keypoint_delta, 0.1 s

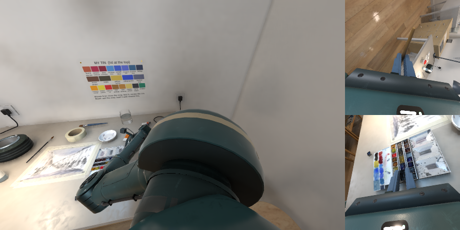R -288 529 394, -72 64 -26, -20 16 97, 16. L -460 338 -370, -68 70 22, -51 -66 55, 8. Base. Head -74 33. Camera 566, 0 55 84, 100 0 0

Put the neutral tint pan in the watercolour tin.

R500504499495503516502498486 L500500500504505495496494505 B500500500
